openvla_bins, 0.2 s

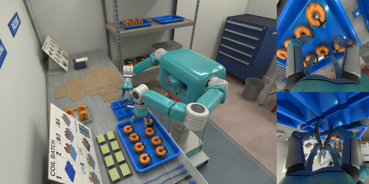R -81 61 1144, -4 99 -16, 58 -11 -81, 41, tips 0 -32 122, 38 0 122, 0 22 121, -19 0 121. L 15 176 985, 2 81 58, -47 -50 73, 69, tips 0 41 123, 42 0 123, 0 -41 123, -41 0 123. Base. Camera 1604, -2 -81 -58

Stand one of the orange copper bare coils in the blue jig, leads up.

128 128 128 128 128 128 52 128 128 128 128 128 128 128 128 128 128 128 128 135 122 135 128 152 145 140 128 128 128 128 128 128 128 128 128 128 128 128 128 128 128
